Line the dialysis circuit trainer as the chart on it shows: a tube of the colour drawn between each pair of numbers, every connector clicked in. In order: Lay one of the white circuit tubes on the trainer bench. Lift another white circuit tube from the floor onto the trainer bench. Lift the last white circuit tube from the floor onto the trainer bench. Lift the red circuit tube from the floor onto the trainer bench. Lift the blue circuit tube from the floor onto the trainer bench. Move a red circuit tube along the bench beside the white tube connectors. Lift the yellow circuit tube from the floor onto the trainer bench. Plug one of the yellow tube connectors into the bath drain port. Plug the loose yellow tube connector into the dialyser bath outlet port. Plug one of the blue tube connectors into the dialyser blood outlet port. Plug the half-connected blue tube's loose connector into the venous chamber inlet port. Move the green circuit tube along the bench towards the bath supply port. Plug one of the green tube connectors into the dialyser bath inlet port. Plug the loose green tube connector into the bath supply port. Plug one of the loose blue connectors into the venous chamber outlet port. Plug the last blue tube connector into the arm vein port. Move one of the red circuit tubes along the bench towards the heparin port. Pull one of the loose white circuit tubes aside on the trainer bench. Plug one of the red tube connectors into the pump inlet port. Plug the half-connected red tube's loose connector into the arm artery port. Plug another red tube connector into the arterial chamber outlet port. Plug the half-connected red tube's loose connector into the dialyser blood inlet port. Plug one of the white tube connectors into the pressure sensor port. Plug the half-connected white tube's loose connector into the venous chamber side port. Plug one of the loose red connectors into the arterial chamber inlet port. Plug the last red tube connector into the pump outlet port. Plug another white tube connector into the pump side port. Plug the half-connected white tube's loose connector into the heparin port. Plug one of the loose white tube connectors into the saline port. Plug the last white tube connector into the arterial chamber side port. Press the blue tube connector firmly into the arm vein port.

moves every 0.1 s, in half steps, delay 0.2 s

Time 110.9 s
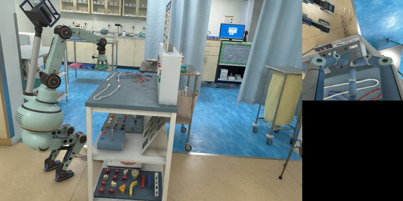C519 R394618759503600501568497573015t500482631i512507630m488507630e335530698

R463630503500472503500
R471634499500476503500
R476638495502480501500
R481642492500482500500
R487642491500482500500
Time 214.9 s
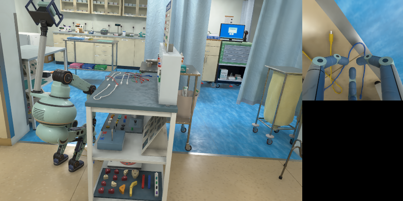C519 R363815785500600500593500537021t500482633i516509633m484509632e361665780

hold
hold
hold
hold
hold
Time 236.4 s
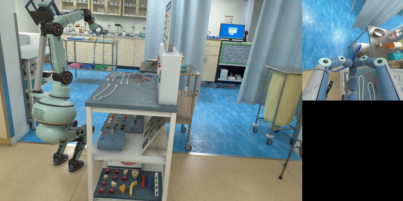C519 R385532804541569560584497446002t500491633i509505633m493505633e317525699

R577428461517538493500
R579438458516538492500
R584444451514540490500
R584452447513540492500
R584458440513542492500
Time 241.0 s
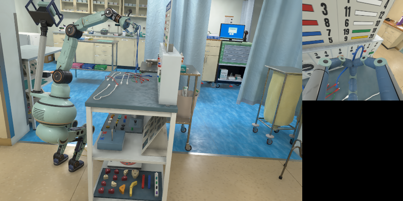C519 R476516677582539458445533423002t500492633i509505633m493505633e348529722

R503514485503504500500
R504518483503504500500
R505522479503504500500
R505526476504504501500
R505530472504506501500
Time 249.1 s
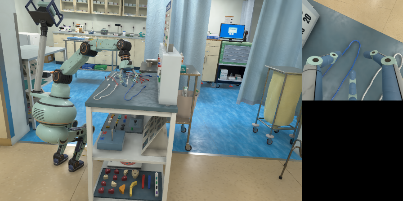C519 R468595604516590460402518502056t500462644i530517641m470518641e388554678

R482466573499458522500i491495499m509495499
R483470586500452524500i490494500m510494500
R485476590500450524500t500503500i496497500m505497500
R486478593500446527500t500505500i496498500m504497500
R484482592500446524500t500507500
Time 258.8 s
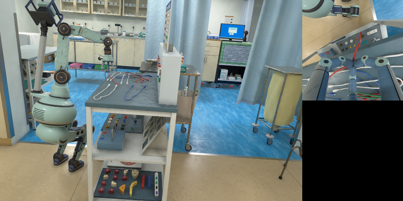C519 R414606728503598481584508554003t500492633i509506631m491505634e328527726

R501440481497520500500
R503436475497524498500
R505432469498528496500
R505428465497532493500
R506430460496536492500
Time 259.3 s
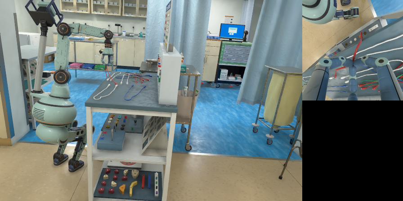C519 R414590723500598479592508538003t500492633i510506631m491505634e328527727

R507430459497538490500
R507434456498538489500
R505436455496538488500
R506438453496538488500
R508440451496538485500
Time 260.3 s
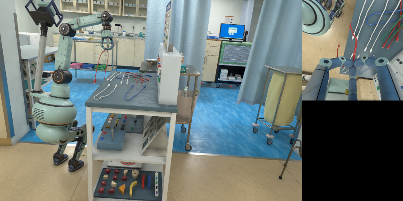C519 R418555699506596474594486469003t500492633i510505631m492505634e335527727

R505450445495538479500
R504452446495536479500
R504452446495536479500
R503454443495534479500
R503454441495536477500
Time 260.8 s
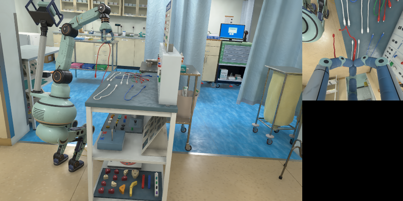C519 R420541684515594468573468439003t500492633i510505631m492505634e340528725

R503456441493534475500
R503456441493534475500
R504458439494532474500
R502458435492532473500
R501460432492532473500
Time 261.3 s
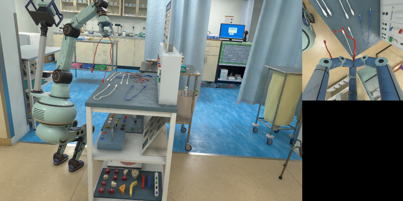C519 R421529668523588459541453422003t500492633i510505631m492505634e345528720

R502464435492530473500
R503466431492528470500
R504466429492528470500
R503466426490526469500
R504470425489524470500
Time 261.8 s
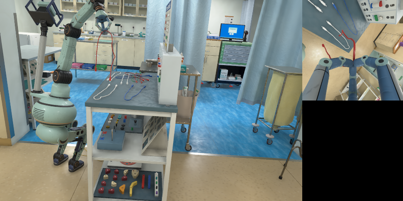C519 R422518649532578446504442418003t500492633i510505631m492505634e348528715

R504474422489524470500
R506478419489522470500
R509482418489520470500
R509486418489518470500
R511490419490514473500
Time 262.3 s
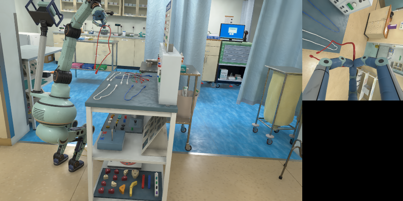C519 R424511627538564433470440426003t500492633i510505631m492505633e349528710

R512496420490512476500
R514500424489510477500
R515504430489508480500
R515506434492506484500
R516508440492504487500
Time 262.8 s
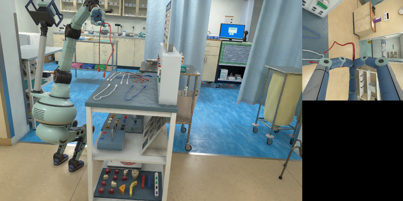C519 R428509606542549423448444436003t500492633i510505632m492505633e352528704

R515510447493502490500
R515510454494502491500
R513510458494502491500
R512510462495502494500
R510510468496500495500
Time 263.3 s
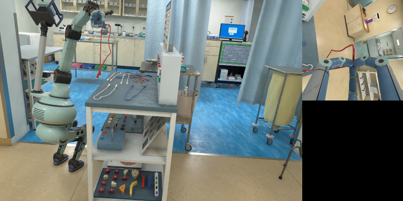C519 R432511591544540420440447441003t500492633i510505632m492505633e355530698

R510508475498500496500
R508508481498500496500
R508506486
R503502492498500499500
hold
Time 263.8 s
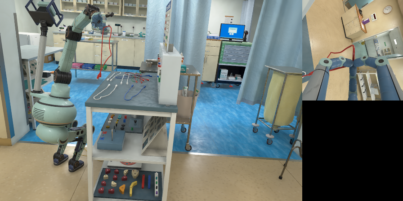C519 R435513583545536418437448442003t500492633i510505632m492505633e357531694

hold
hold
hold
hold
hold
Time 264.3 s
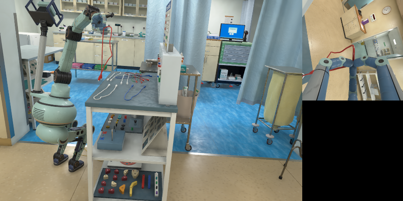C519 R435513583545535418437448443003t500492633i510505632m492505633e357531694

hold
hold
hold
hold
hold
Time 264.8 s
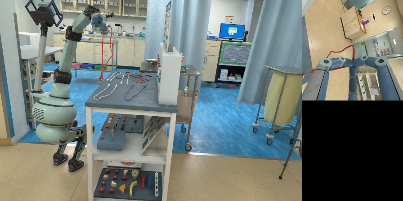C519 R435513583545535418437448443003t500492633i510505632m492505633e357531694

hold
hold
hold
hold
hold
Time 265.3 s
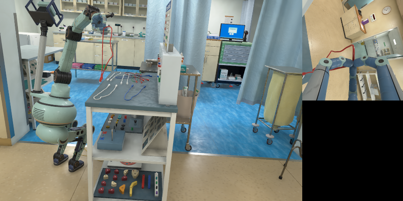C519 R435513583545535418437448443003t500492633i510505632m492505633e357531694

hold
hold
hold
hold
hold
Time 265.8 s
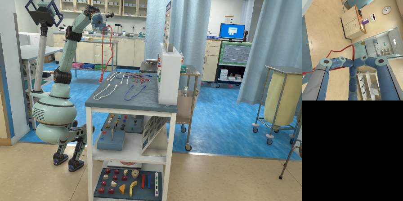C519 R435513583545535418437448443003t500492633i510505632m492505633e357531694

hold
R503504500
R506510499500498503500
R506516499499498504500
R508518499499498504500
R510522500500496507500
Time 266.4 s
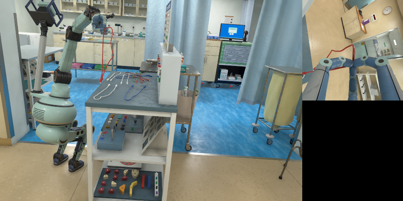C519 R436515583546536419439446442003t500492633i510505632m492505633e357531694

R512528501500494510500
R512532504499494512500
R513536506501494513500
R513540509500492517500
R512542511499490519500
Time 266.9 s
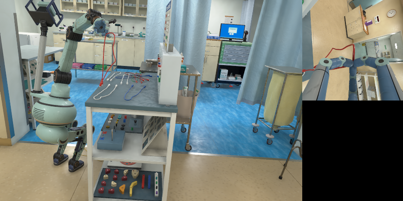C519 R439523583546540421447441439003t500492633i510505632m492505633e358531695

R512544514499488522500
R513546516500488524500
R512550518499486529500
R509548521499484529500
R508550523501484530500
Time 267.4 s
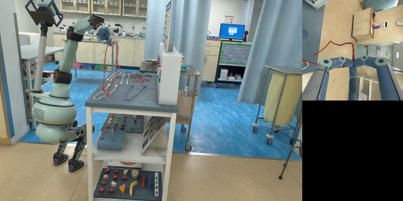C519 R442536587545549425468431436003t500492633i510505632m492505633e358531696

R507548522501484530500
R507548522500482532500
R507544522499482529500
R505544523499482529500
R503546524501480530500
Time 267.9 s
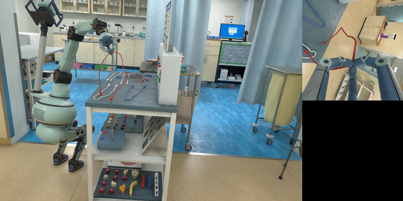C519 R444549594541560431499425434003t500492633i510505632m492505633e359531698

R503544524501480530500
R503544524501480530500
R503542524500480527500
R500540524502478528500
R500540524502478528500
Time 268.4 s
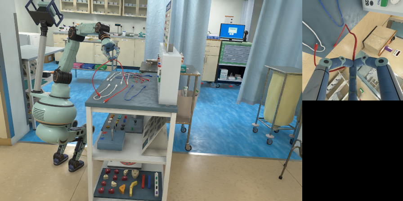C519 R444560600536569438528428436003t500492633i510505632m492505633e360532699

R500542524502478528500
R499540526500476527500
R499538526501476526500
R499538526503476527500
R499540526503476527500
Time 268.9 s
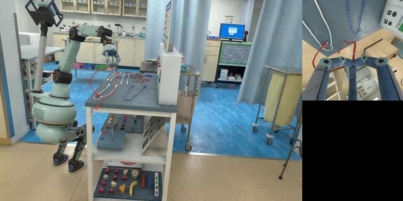C519 R444572608529579446561441447003t500492633i510505632m492505633e362532700

R496540527503474527500
R496538527504474525500
R496538527504474525500
R496538527504474525500
R495538528505476523500
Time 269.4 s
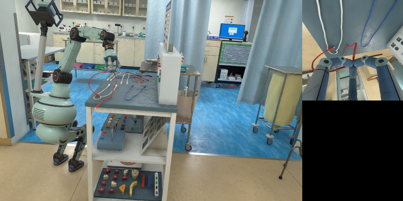C519 R443583615521586454584460463003t500492633i510505632m492505633e364533701

R495538528505474523500
R495538528505474523500
R495538528507474522500
R494538530507474522500
R492538531508474523500
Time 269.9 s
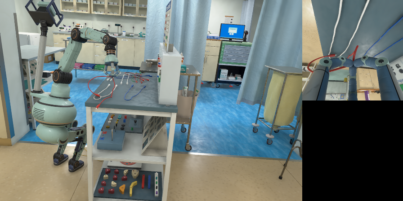C519 R441594623512592462597481484003t500492633i510505632m492505633e366534701

R492536529508474520500
R492534529508476520500
R492530529507478517500
R493530527508480516500
R491526526507482515500
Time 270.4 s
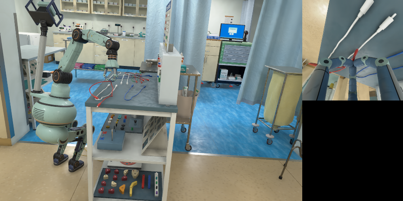C519 R438603631502595470600501507003t500492633i510506632m492505633e368535702

R491524526505484513500
R493520524506488512500
R494518523506490509500
R494516518505492506500
R493512517504494505500
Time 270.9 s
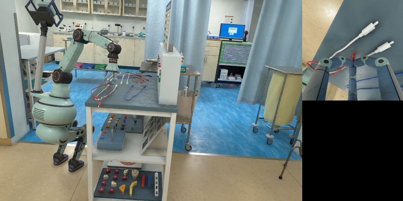C519 R436610638494597475597511521003t500492633i509506632m492505633e369535703

R495510514502496504500
R497506510502498504500
R498504506
hold
hold
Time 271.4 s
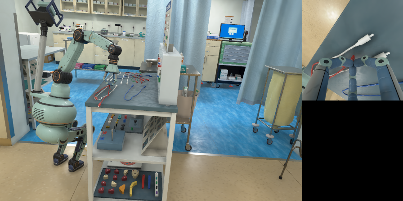C519 R435612641492597477596514525003t500492633i509506632m492505633e369535704

hold
hold
hold
hold
R500494500500502500500
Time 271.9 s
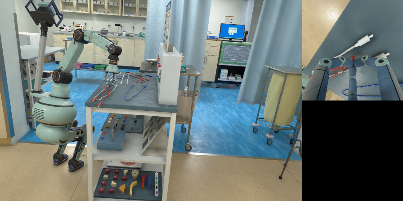C519 R435612641492597477596514525003t500492633i509506632m492505633e369535704

R502484501500504500500
R502474501500506497500
R503468502500508497500
R504458505498510499500
R507450507498512499500
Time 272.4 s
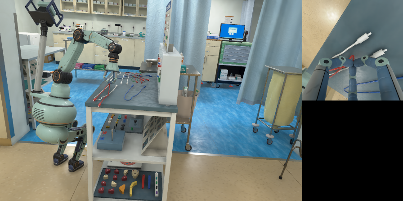C519 R435607642492597477597513520003t500492633i509506632m492505633e368535705

R507442515500512497500
R508438520500510497500
R509440529500508497500
R509444536500508497500i490494492
R508456547t500509494m512492490
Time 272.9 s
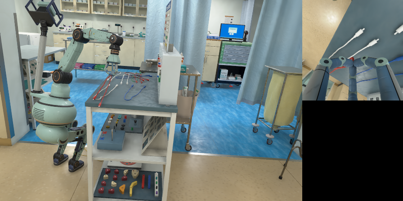C519 R437592646492597477599511511000t500493633i506504631m492505633e367534706

R508472555
R505504552502498501500
R500534544502494501500
R497550532502494501500
R494558523502494501500
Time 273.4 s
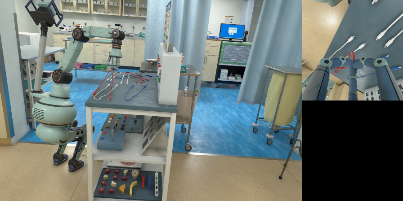C519 R438589659492597477599511511000t500493633i506504631m492506634e365533711

R495558514502496501500
R495554507500496503500
R496546502
R497540500502498501500
R497534498
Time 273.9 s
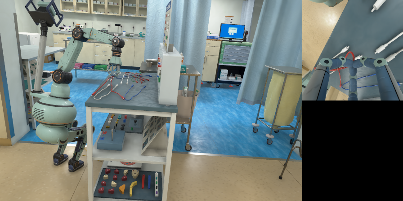C519 R437602662491597477598512515000t500493633i506504631m492506634e364533713

R497528498
R498520499
R498514499
hold
R500502500
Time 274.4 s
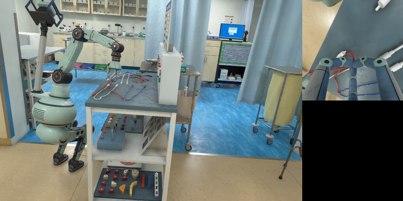C519 R436610662491597477598513515000t500493633i506504631m492506634e365533713

hold
hold
hold
hold
R504502501502498501500
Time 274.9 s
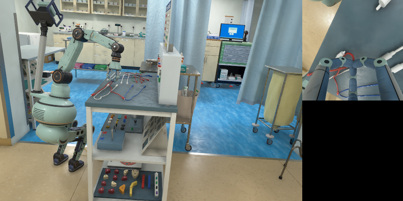C519 R436610662491597477598512515000t500493633i506504631m492506634e365533713

R510502503502496501500
R518504503500494500500
R519504504498494499500
R518504503500494500500
R513502502
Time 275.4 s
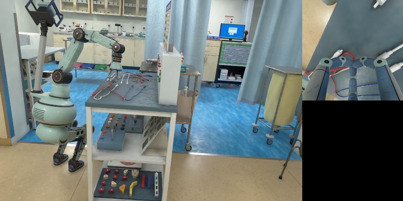C519 R439611663492597477597513519000t500493633i506504631m492506634e367534713

hold
R502500501
hold
hold
Rt500499500i497497500m503497500
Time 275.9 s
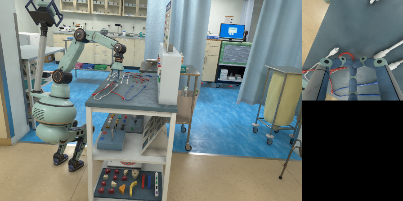C519 R441611663492597478597513520000t500493633i506504631m492506634e368535712

Rt500493502i507503504m493503504
Rt500493502i507503504m493503504
Rt500493502i506504504m493504504
Rt500493502i507504504m493504504
Rt500493502i507504504m493504504
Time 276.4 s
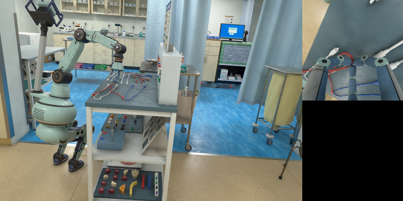C519 R441611663492597478597513520013t500487635i512507635m486508638e368535712

Rt500493502i507504504m492504504
Rt500494501i507504503m492504503
Rt500494500i507504503m492504502
Rt500494500i507505503m492504502
Rt500495500i507504502m493504502
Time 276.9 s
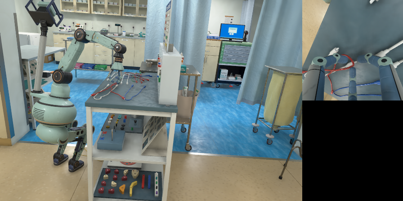C519 R441611663492597478597513520032t500477637i520511639m477513642e368535712

Rt500495502i506503502m495503502
Rt500495505i504502502m496503502
R502494501t500497505i503502502m497502502
R502480504t500497504i502502502m497502502
R503460510t500495504i502502502
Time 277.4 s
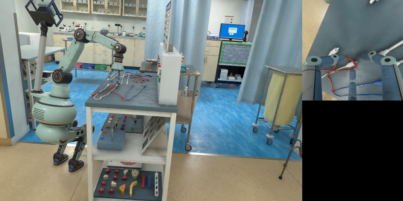C519 R441611663492597478597513520052t500469642i529517643m468519646e368535712

R504440515t500494504i503501502
R506438516t500494503i503501502
R504450512i503501502
R503468507
R500486503
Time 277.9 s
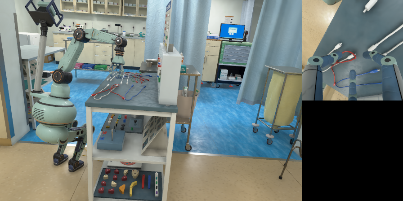C519 R442597666492597478597513520061t500462646i533519646m466520647e366534713

Rt500499500
hold
hold
hold
R504488512500498500500t500502494i495497487m505497487
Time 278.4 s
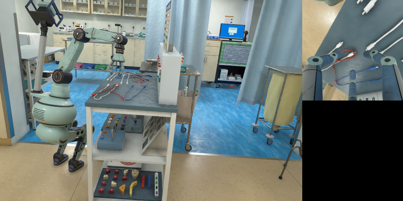C519 R442596667492597478597513520063t500461646i534519647m466520647e366534713

R506476526500496500500t500506490i493497486m506496486
R510466549500492500500t500508487i494497487m506497487
R512462570500488500500t500509491i493496495m507496495
R513464595500484500500i491495498m509495498
R513466617501478498500t500504499i490494500m510494500
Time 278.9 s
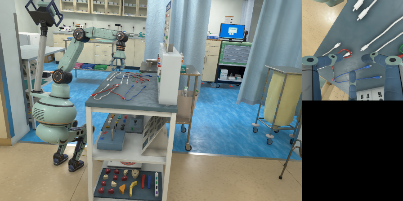C519 R444590674493597477596513524047t500468635i527516633m473516633e366534715

R507474628503474500500t500503500i496497500m504497500
R498480634503472500500t500505500i496497500m504497500
R492490636504472498500t500507500
R484496636506472499500
R476502635507470500500t500504500
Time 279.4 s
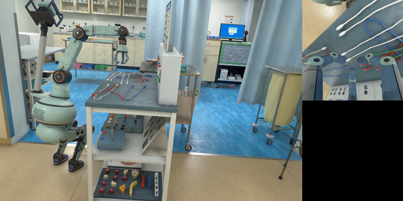C519 R445583711500597477587512548026t500477633i517510633m483510633e359533725

R469508630507470500500t500501499i497499499m503499499
R459512630507470500500t500505496i492496495m508496495
R451520627507470500500t500502499i497499499m503499499
R443526622509470501500t500501501i502501501m498501501
R438532615508468503500
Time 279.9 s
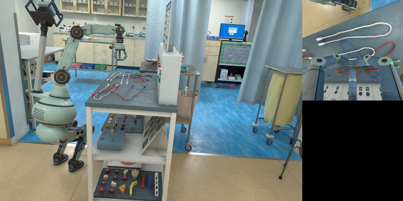C519 R436585746506598482571509570013t500483631i511507630m489507630e349531731

R432540609508470503500
R426546607509470504500
R422552596509470504500
R417560589509472504500
R415568582508474506500
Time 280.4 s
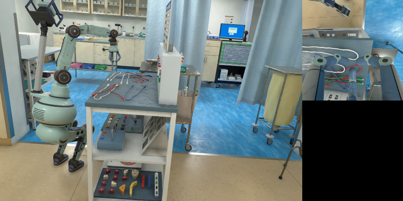C519 R416596776508599490548506588020t500482633i516509632m484509632e341529731

R411576577507474507500
R413584568507474507500
R413592561508476506500
R415600550507480505500
R419608541505482506500
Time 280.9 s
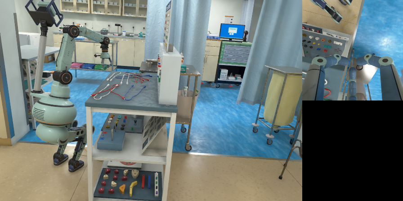C519 R393617795505600496525502597021t500482633i516509632m484509632e339529732

R424616534505484506500
R431620527504488505500
R439624520504490505500
R442630516504492505500
R451634510502494504500
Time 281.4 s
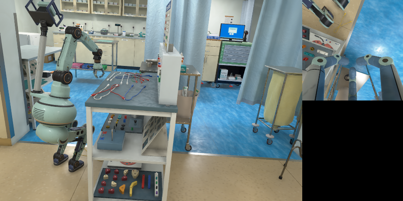C519 R373648804501600499512501599021t500482633i516509632m484509632e342533741

R458636504502494504500
R466636500
R470642498
R476644495
R483640493502502501500
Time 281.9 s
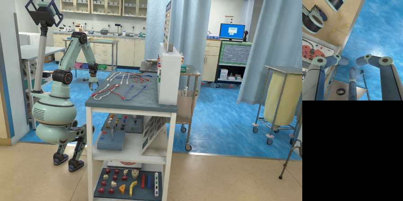C519 R362684806499600500508500600021t500482633i516509632m484509632e348547763

R486640488502504501500
R492642487
R495640487503504500500
R499644484501506498500
R501642481501506498500
